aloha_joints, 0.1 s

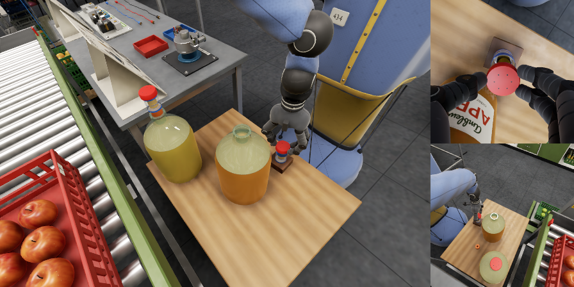R joints 114 10 -112 125 -63 10 88, 523 83 133, 0 0 -100, -42 91 0, 39, tips 0 -32 176, 15 29 178, -15 30 178. Torso joints 458. Camera 913 326 708, -30 -55 -78, -79 60 -12
[1.991, 0.174, -1.952, 2.183, -1.093, 0.172, 1.539, 0.26, 0.000, -0.032, 0.176, 0.015, 0.029, 0.178, -0.015, 0.030, 0.178, 0.458]

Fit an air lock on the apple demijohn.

[1.986, 0.174, -1.953, 2.184, -1.089, 0.161, 1.540, 0.16, 0.000, -0.006, 0.166, 0.015, 0.009, 0.172, -0.015, 0.009, 0.172, 0.458]
